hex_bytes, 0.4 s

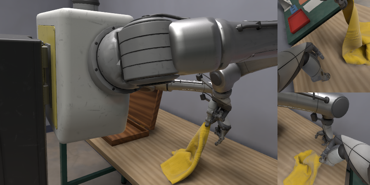R 307 332 834, -29 96 2, 72 20 67, 0, tips 17 42 135, 18 56 136, 7 47 71, -11 45 62. L 374 452 961, -27 94 22, -51 -33 79, 37, tips 13 -14 134, 16 -88 135, 7 -47 80, -11 -44 71. Base. Camera 534, 2 26 97, 100 -7 0

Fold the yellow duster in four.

8107E976B7A78297EEFFF80080080080080080080080D7E780081D7F17F67EF8117FA7E9836A48800800800800800800800800800800800800800800800
